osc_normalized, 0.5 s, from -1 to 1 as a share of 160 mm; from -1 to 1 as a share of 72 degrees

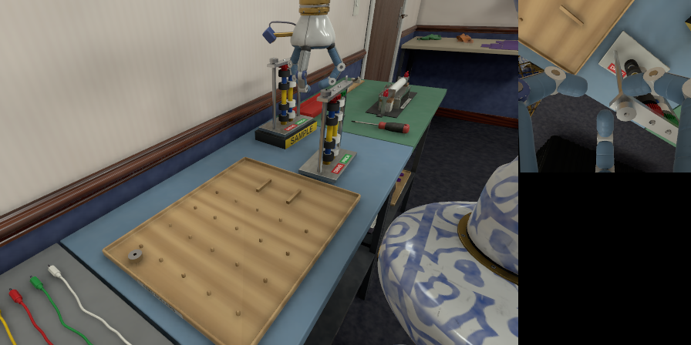R 475 -162 1031, 0 0 -100, 14 -99 0, 37, tips 0 -26 132, 23 13 133, -22 14 132. Base. Camera 184 442 1220, 50 -69 -52, -82 -57 -4

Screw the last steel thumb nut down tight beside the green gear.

[0.111, 0.317, -0.044, 0.001, 0.000, 0.285, 0.49, 0.000, 0.000, 0.000, 0.000, 0.000, 0.000, 0.000, 0.000, 0.000, 0.000, 0.000, 0.000]
